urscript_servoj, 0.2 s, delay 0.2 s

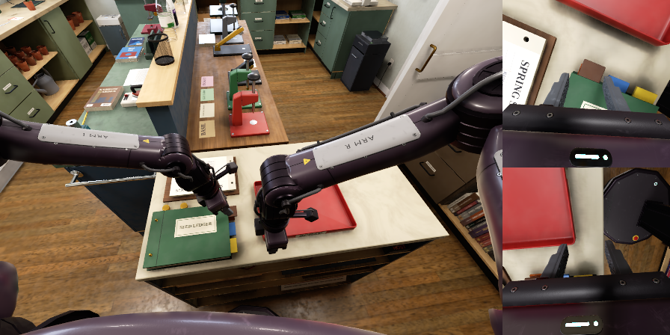R joints 104 12 -123 115 -58 1 87, 349 -31 82, 0 0 -100, -98 -21 0, 54. L joints 99 42 -124 111 -43 -6 -86, 454 113 72, 15 -27 -95, -87 -49 0, 50. Torso joints 817. Base. Head 4 50. Camera 132 8 663, 63 5 -77, 7 -100 0
servoj([1.8211, 0.2142, -2.1440, 2.0120, -1.0040, 0.0105, 1.5226]) # right
rq_move(130) # right
servoj([1.7226, 0.7411, -2.1713, 1.9439, -0.7474, -0.0984, -1.5096]) # left
rq_move(140) # left
set_torso([0.817])
set_base([0.000, 0.000, 0.0000])
set_head([0.0739, 0.8795])

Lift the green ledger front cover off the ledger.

servoj([1.8209, 0.2137, -2.1439, 2.0129, -1.0043, 0.0097, 1.5239]) # right
servoj([1.7280, 0.7012, -2.1862, 1.8914, -0.7064, 0.0282, -1.7947]) # left
set_base([0.000, 0.000, 0.0002])
